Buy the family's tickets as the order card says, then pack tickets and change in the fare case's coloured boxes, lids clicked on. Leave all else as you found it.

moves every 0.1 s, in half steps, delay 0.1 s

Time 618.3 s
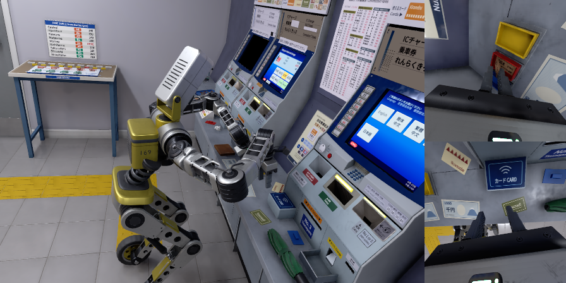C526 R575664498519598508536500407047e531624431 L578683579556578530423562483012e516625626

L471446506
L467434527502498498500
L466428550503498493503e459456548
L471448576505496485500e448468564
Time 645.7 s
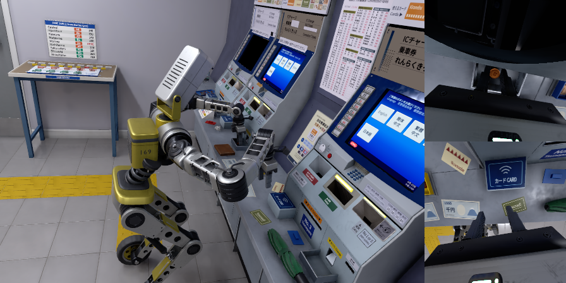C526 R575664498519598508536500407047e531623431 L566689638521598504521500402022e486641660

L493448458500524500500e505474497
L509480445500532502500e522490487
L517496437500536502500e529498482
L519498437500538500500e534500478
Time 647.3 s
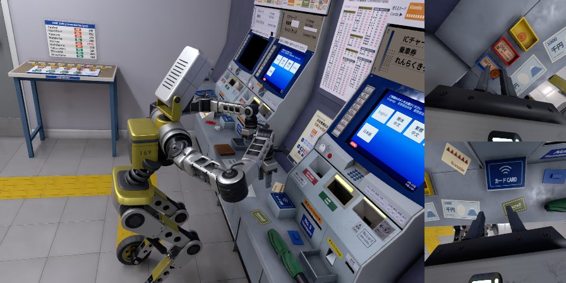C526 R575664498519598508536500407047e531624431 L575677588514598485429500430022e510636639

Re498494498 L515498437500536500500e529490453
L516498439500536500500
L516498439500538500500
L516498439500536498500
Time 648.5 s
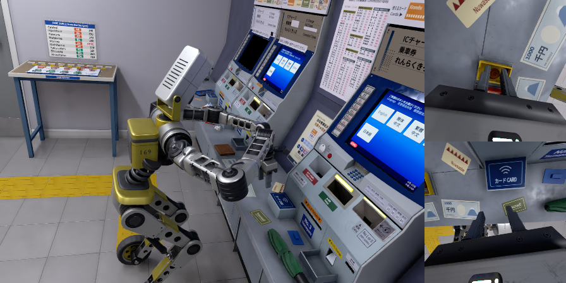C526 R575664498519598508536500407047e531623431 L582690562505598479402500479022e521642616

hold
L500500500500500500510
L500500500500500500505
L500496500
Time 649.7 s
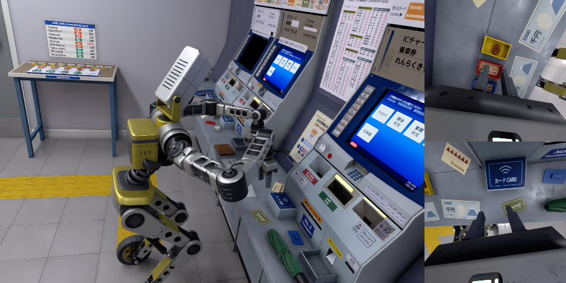C526 R575664498519598508536500407047e531623431 L577677574506598481404500471026e516635629

L458500603503480504500e444498575
L458500603503480504500
L458500603505480503500
L458502603505480505500
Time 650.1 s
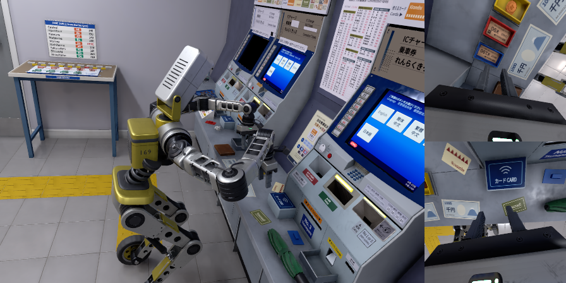C526 R575664498519598508536500407047e531623431 L568677596506598483410498457024e504636646

L458500603503480505500
L458500603503480504500
Re500502500 L458500603503480504500e437494540
L460500602503480504500e440494535
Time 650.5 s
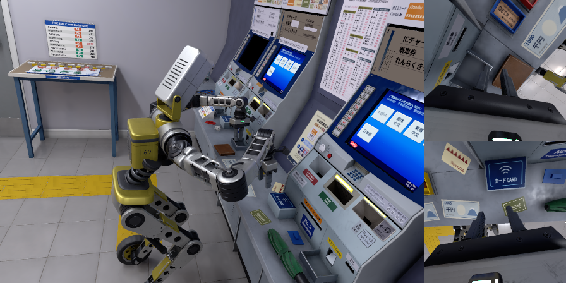C526 R575664498519598508536500407047e531623430 L558677622506599487419497442024e490637658

L460498602505480503500e441498529
L458500603505480503500e444498524
L458500603503478504500e445494520
L458500603503478504500
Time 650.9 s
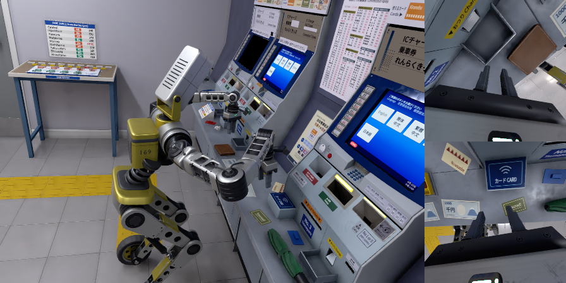C526 R575664498519598508536500407047e531623431 L549677644505599491429497430024e477636664

L458500603505480503500
L458500603505480503500
L458500603505480503500
L458500601503480505500
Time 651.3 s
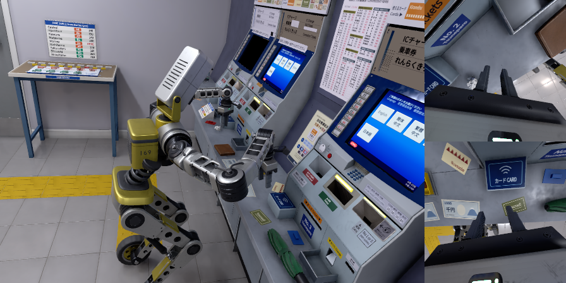C526 R575664498519598508536500407047e531623431 L540677667504600494441498419024e467636667

L458500601503480504500
L458500603505480503500
L456500603505480503500
L460502600505480503500e502490498
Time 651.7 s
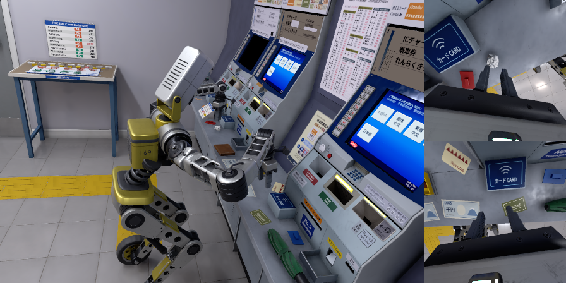C526 R575664498519598508536500407047e531623431 L532677686503600496452498412024e463636668

L463516596505480503500e512490498
L469532584505484503500
L480544551502490502500
L492546520
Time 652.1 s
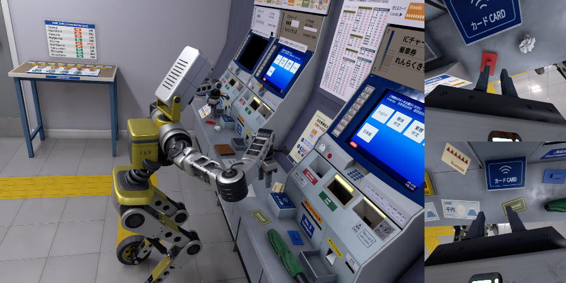C526 R575664498519598508536500407047e531623431 L523680710500600499467499406024e465635668

L501528504
hold
hold
hold
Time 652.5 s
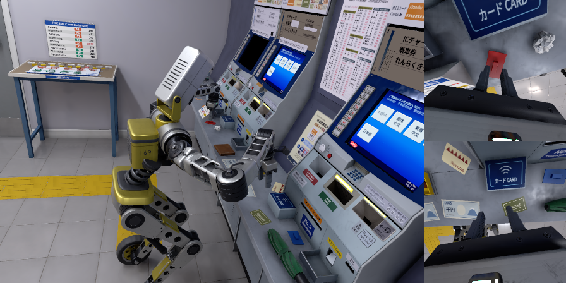C526 R575664498519598508536500407047e531623431 L522687712500600499469499405024e465637668

hold
L500512500
L500524502
L500530502
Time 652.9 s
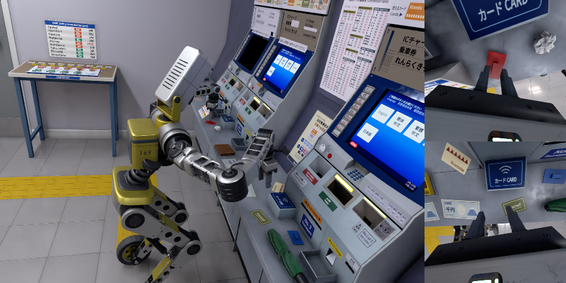C526 R575664498519598508536500407047e531623431 L522688712500600499468499405024e465637668

L502526500
hold
L500504500
hold
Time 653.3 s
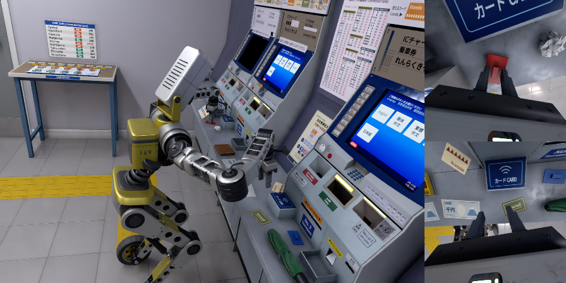C526 R575664498519598508536500407047e531623431 L522693712500600499468499405024e465639668

L500500500500500500495
hold
L500500500500500500495
hold
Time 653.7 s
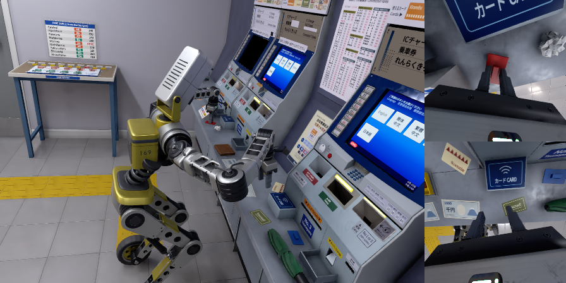C526 R575664498519598508536500407047e531623431 L522693712500600499469499405014e465639668

L500500500500500500495
hold
L500500500500500500497
hold
L500500500500500500497
L500500500500500500497
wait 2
L500480500
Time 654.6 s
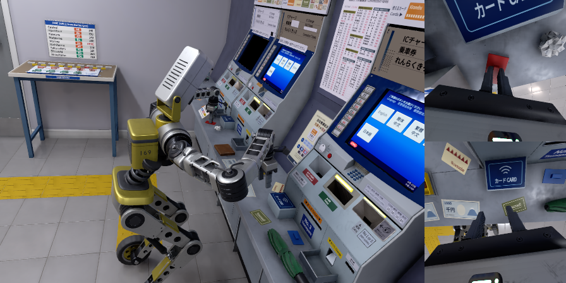C526 R575664498519598508536500407047e531623431 L522693712500600499468499405011e465639668

L501460496
L510440478500496500500
L519434455500494500500
L530452428500492500500
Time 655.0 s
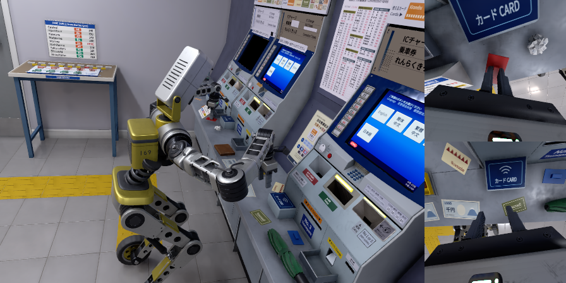C526 R575664498519598508536500407047e531623431 L523683709500600499470500405011e465637668

L538480410500490500500
L541494403500488500500e498500500
L541496402498488500500e508496498
L542496401498490500500e518496496
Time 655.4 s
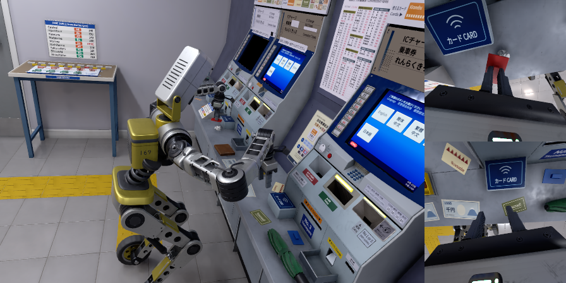C526 R575664498519598508536500407047e531623431 L530678692500600500476500403011e463636668

L542496401500490500500
L542496401500488500500
L542496401498488500500
L542496401498490500500
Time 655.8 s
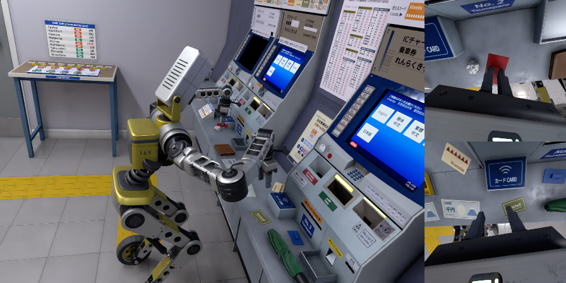C526 R575664498519598508536500407047e531623431 L540677668500600500486500401011e468635667

L542496401498490500500
L541496403500488500500e549496481
L541496403500488500500e556488476
L543494403500488500500
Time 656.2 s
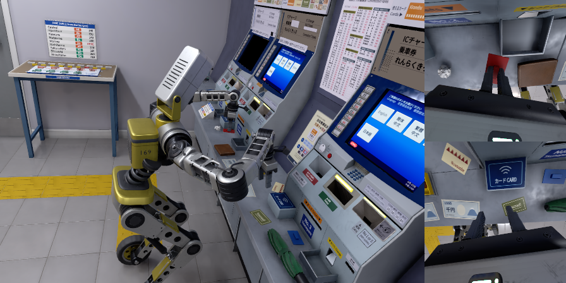C526 R575664498519598508536500407047e531623431 L549676647500600500494500400011e479635664

L542494401498488500500
L542494401498490498500
L541496403500490498500
L543496403500488500500
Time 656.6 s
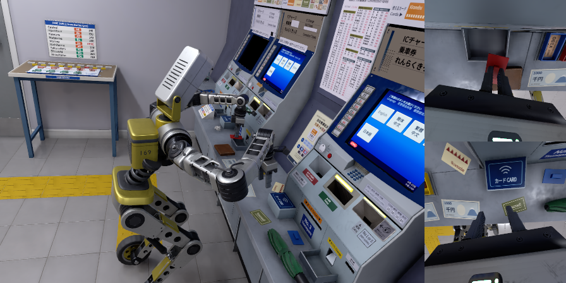C526 R575664498519598508536500407047e531623431 L558675625500600500502500400011e492634656

L543494403500488500500
L542494401500490500500e559486439
L541496402500490498500
L541496403500488498500
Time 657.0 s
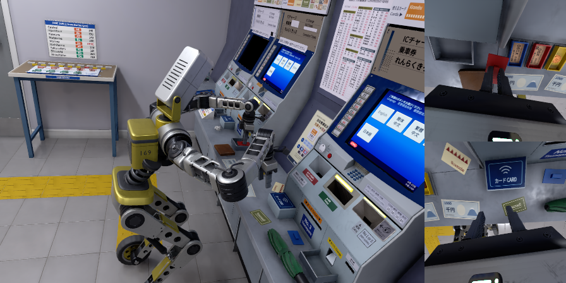C526 R575664498519598508536500407047e531624431 L566674607500600500510500400011e506632644

L541496403500488500500
L541504405500490500500
L537518414500492500500
L523532446498494498500
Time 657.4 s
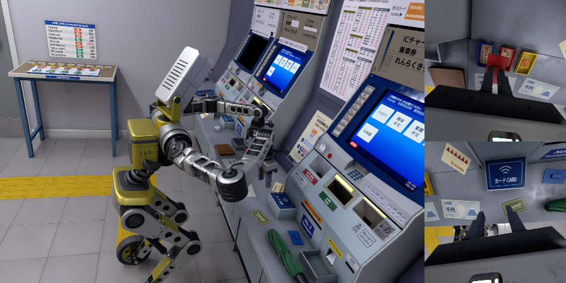C526 R575664498519598508536500407047e531624431 L576674583500600500519500402011e517631626

L510536478
L502524498
L500510498500500500500
hold
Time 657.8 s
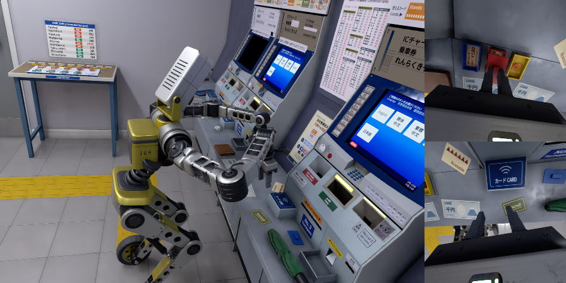C526 R575664498519598508536500407047e531624431 L578680578500600499521499402011e520635620

hold
hold
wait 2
L500514502
L503530504502500500500e498508502
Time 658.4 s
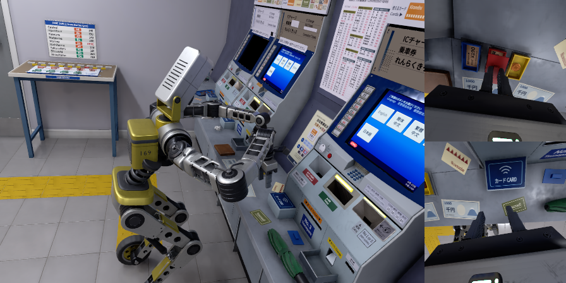C526 R575664498519598508536500407047e531624431 L578681578500600499521499402011e520635620

L503534504
L500528500
L500520500
L500512502
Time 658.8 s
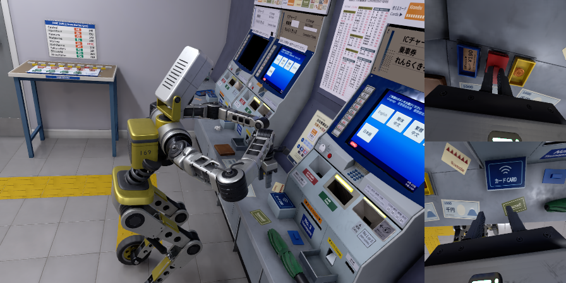C526 R575664498519598508536500407047e531623431 L578687578500600500521500402011e520637620

hold
hold
L500514500
L500520500
L500528500
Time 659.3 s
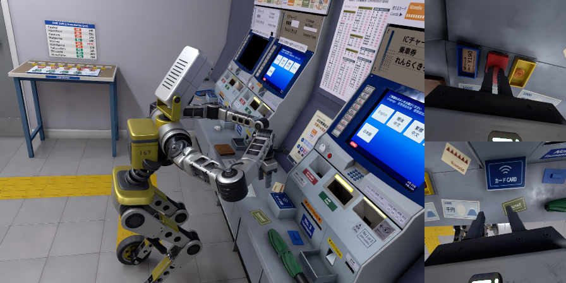C526 R574664498519598508536500407047e531623431 L578688578501600500521500402011e520638620

L498534500
hold
hold
hold
L498522502
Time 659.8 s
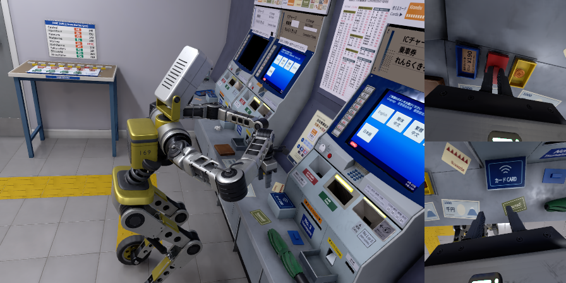C526 R574664498519598508536500407047e531623431 L578688578502600500521500402011e520638621

L498512502
L498502502
L498494502
L500494500
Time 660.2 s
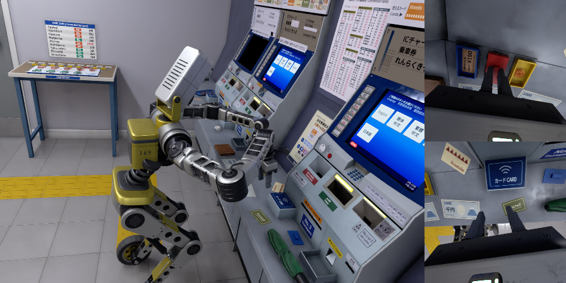C526 R575664498519598508536500407047e531624431 L578688578501600500521500402011e520638621

L500494500
hold
hold
hold
R494494518500500500523 L500504500
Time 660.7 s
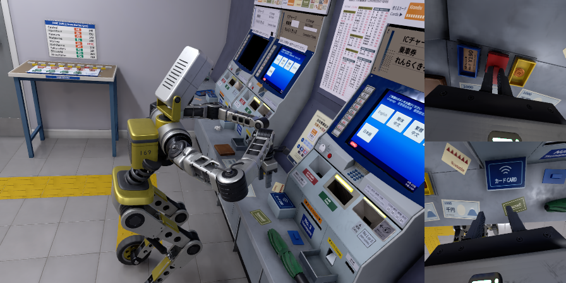C526 R575664498519598508536500407047e531623431 L578687578500600500521500402011e520637620

R484488540 L500508500500500500513
R473478567
R467472585 L500500500
R463468596 L500484500
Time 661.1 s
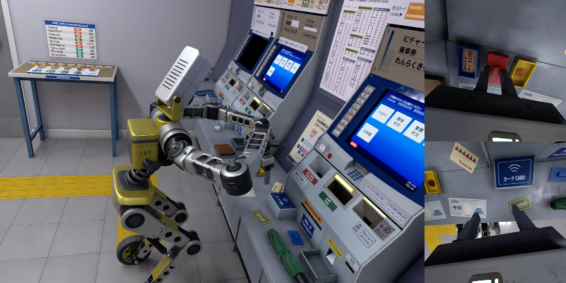C526 R571661506519598508536500407070e535618435 L578688578500600500521500402024e520638620

R463468594 L498464502
R471474574e525448560 L482444514500500498500
R480484549 L465432528501500494518
R489492527 L444444543502500489500e459472578
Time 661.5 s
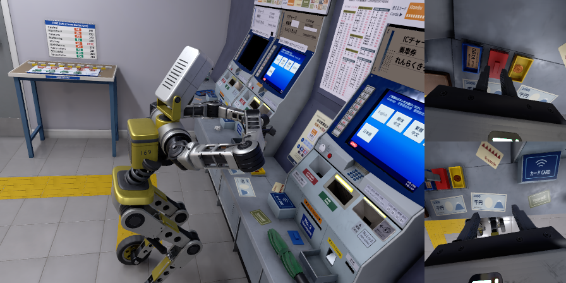C526 R564655525519598507536500407070e543606449 L577681580501600500521500402024e519635622

L431464551503500487500e447482589
L425474559503502487500e439490589
L423474559501502487500
L423474559502500489500
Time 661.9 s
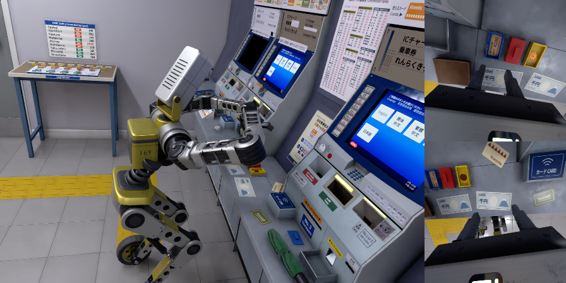C526 R563654528519598508536500407070e544604452 L563671590511599502520500402042e508630640

L425474559504500489500
L425474559503502487500
L425474559503502487500
L425474559501500487500
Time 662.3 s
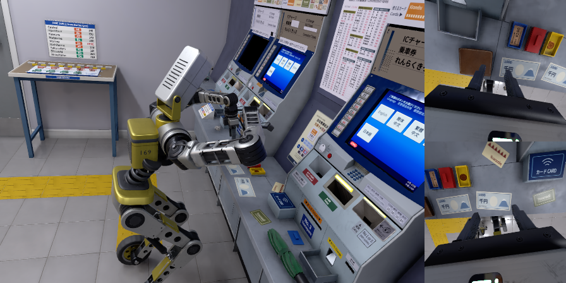C526 R563654528519598508536500407070e544604452 L547665603521598504520500402042e492630656

L428474554502500489500
L444480543502500491500
L463488528503500495500
L481494514502500498500
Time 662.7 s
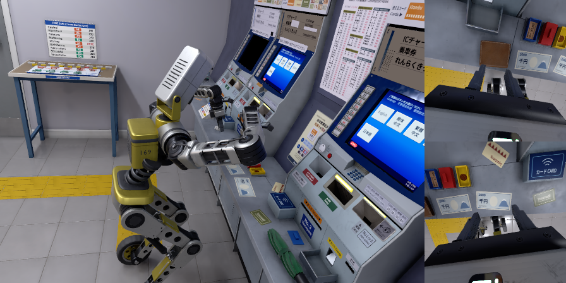C526 R563654528519598508536500407070e544604452 L533660614529596505520499402042e473630665

hold
hold
hold
hold
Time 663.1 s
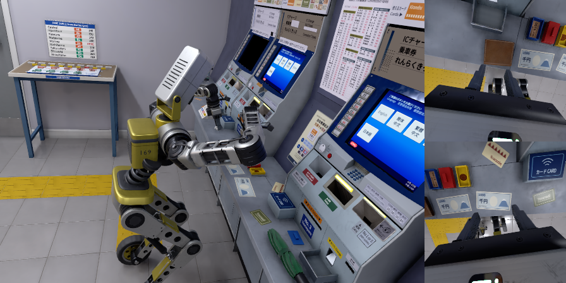C526 R563654528519598508536500407070e544604452 L529659616531595506519500402042e469630666

hold
B499500503
B498500509
B496500516
B494500522
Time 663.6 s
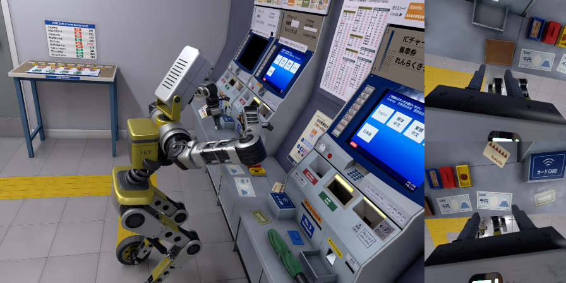C526 R563654529519598508537500407070e545604453 L528659617531595506521500402042e468630666

B492500528
B491500534
L498500502 B489499540
R500500502 B487499545
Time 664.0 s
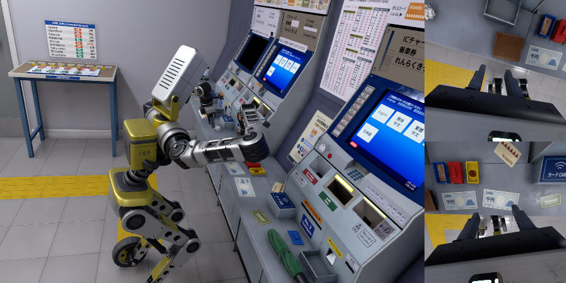C526 R560654536518598509545500410070e549604459 L518659621530595509529500404042e454630666

B486499551
B485500556
B484499560
B483499565
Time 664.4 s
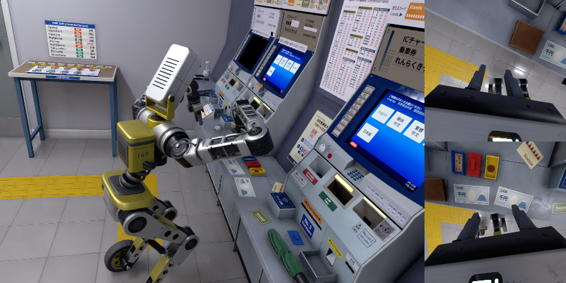C526 R554654550517598512558500418070e554604472 L500659627528595513543500410042e429630661

B482499569
B480499572
B479498575
B479498579
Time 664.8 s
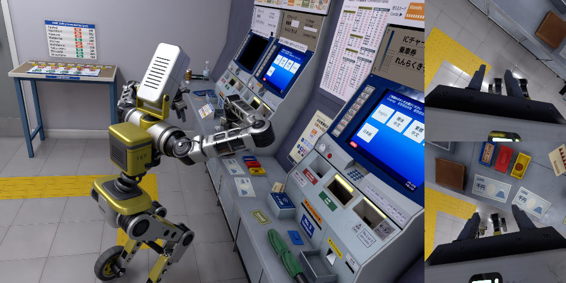C526 R542654566514598515573500432070e559604489 L473659630525595519560500420042e398630649

R500500500 L500500500 B479498581
B478499582
B477499584
B477498585
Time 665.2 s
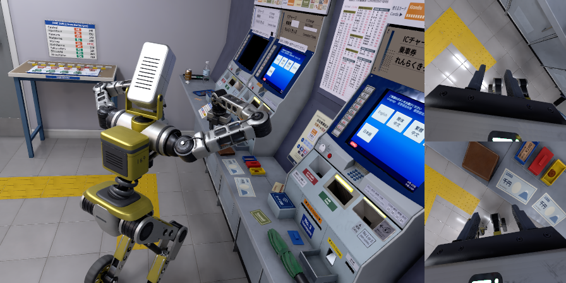C526 R525654581510598518587500452070e559604511 L443659627520595524578500437042e364630627

B477498585
R500500500 L500500500 B477498584
B478498584
B478498583
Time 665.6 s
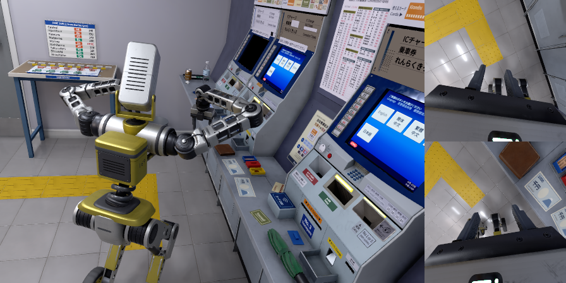C526 R503654592505598520597500476070e554604533 L411659615513595529591500459042e336630595

B478499582
B478499579
B479498577
B480498574
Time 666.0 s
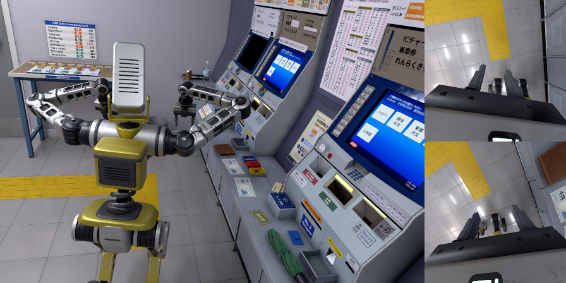C526 R480654597500598520600500500070e544604552 L385659597505595531599500483042e317630558

B482499570
B483499566
B483499562
R502500500 L502500500 B484499558
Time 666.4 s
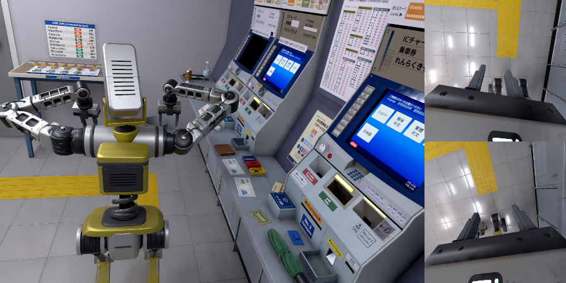C526 R460654596495598520598500522070e532604567 L367659576499595531600500505042e309630524

B486499553
B487500548
L500500502 B489500542
B490500536
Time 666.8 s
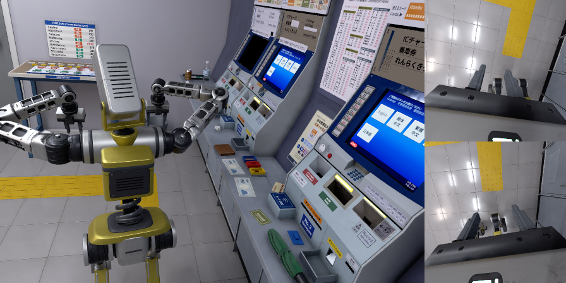C526 R445654593492598519593500537070e521604576 L357659558494595531598500521042e308630497

B492499530
B493500524
B495500518
R502500500 L500500502 B497500512
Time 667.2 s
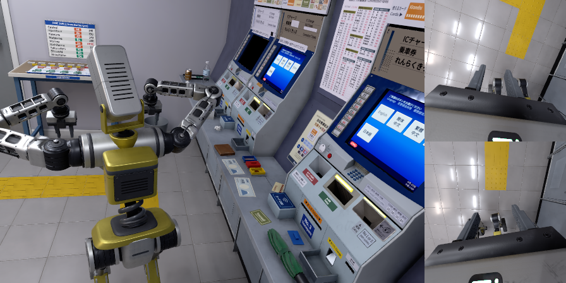C526 R436654590490598518589500546070e514604580 L352659547491595530595500530042e309630482

hold
B496500497
B489500487
B480501477
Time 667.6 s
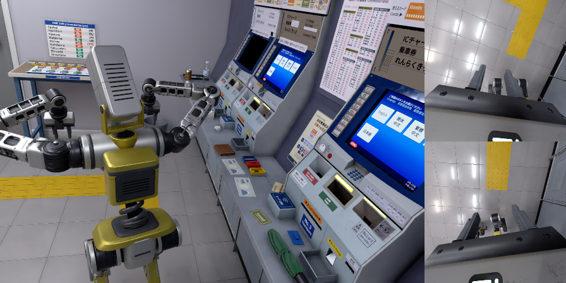C526 R435654589490598518588500548070e513604580 L351659545490595530595500532042e310630479

L504498499500502500500 B471501467
R502500500 L502500500 B462501457
B454502448
B448503441
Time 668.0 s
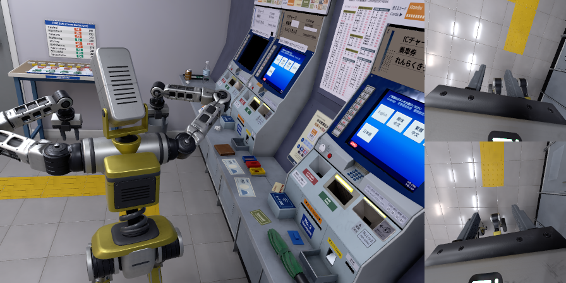C526 R447654580492598519591500541070e527604562 L361659543493595530597500524042e315630480

B442503434
R502498500 L502500500 B438504429
L502498500 B434505425
B432505422
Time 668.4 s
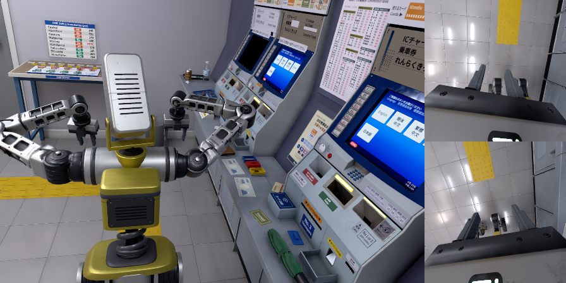C526 R479654551495598520598500520070e550604520 L386659533499595531600500503042e326630482

B431505420
B431505420
L500500500 B432505422
B435505425
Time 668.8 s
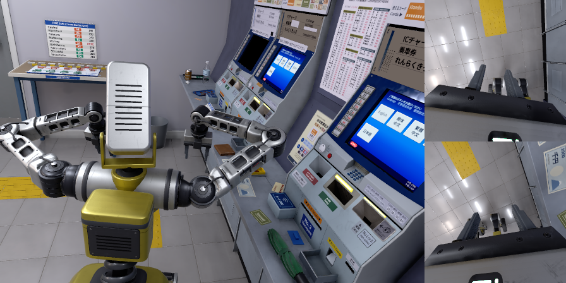C526 R505654511500598521600500496070e567604464 L410659516507595530598500479042e340630481

B439504429
B444504435
B449503442
B456502450
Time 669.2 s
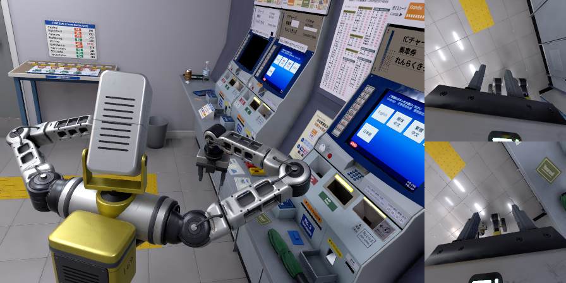C526 R519654471505598520597500475070e570604412 L428659496513595528591500458042e352630477

B464501458
R498502502 L498502502 B472501468
B481501478
B490500488
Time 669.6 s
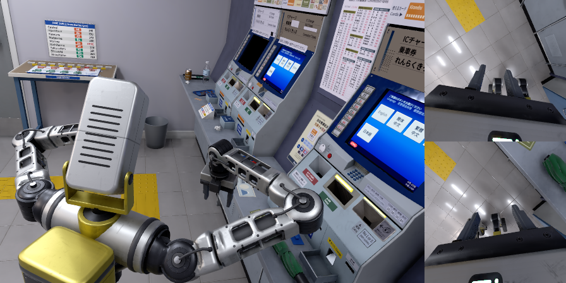C526 R523654448507598520593500463070e566604380 L436659483516595526585500447042e359630473

L498500500 B499500493
R500502502 B508500489
B516499478
L502502502 B524499465
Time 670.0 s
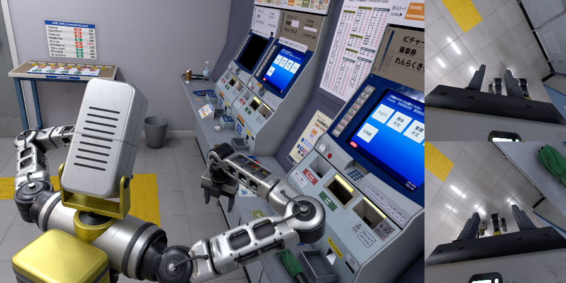C526 R524654442508598519592500460070e565604375 L438659480518595526583500444042e361630474

R502500500 B531499453
L502502502 B538498443
R502500500 B543497435
B547497429
